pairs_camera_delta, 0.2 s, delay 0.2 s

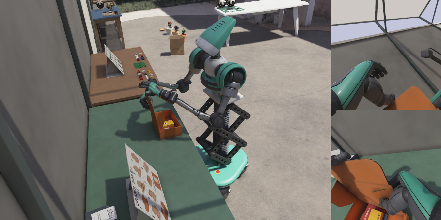R -124 -17 1864, 40 85 -34, -92 36 -17, 3, tips 15 24 123, 22 43 123, 6 42 123, -10 43 56, -22 42 51. L -147 -140 1740, -82 17 55, 41 85 34, 58, tips 15 -10 124, 21 -84 125, 4 -83 125, -12 -84 121, -27 -86 110. Base. Camera 1122, -8 -85 -53

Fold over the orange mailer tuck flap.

R: position x=+2 y=+9 z=+4 rotation rx=+0.5 ry=+0.0 rz=-0.2 grip=-3 thumb thumb_x=-5 thumb_y=+31 thumb_z=-12 index index_x=-2 index_y=-5 index_z=-2 middle middle_x=-2 middle_y=-10 middle_z=-6 ring ring_x=+0 ring_y=-1 ring_z=+0 little little_x=+1 little_y=-1 little_z=+0 | L: position x=+16 y=+7 z=+10 rotation rx=+0.1 ry=+0.6 rz=+0.0 grip=+1 thumb thumb_x=+0 thumb_y=+1 thumb_z=+1 index index_x=+0 index_y=-1 index_z=+0 middle middle_x=+0 middle_y=+0 middle_z=+0 ring ring_x=+0 ring_y=+1 ring_z=+0 little little_x=+0 little_y=+0 little_z=+0 | base forward=+0 left=+0 turn_left=+0.0
